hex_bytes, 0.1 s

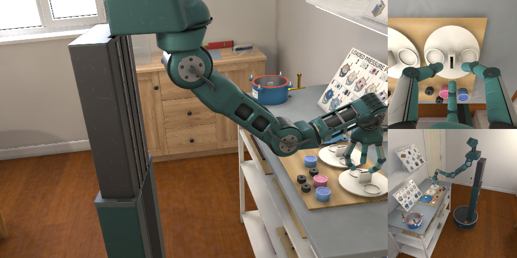R 485 696 1060, 0 100 0, -41 0 -91, 43, tips 0 -30 153, 26 15 152, -26 15 152. Base. Camera 782, -3 45 89, 100 8 0

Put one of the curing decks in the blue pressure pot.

8097F0878800800800B46800800800800800800800800800800800800
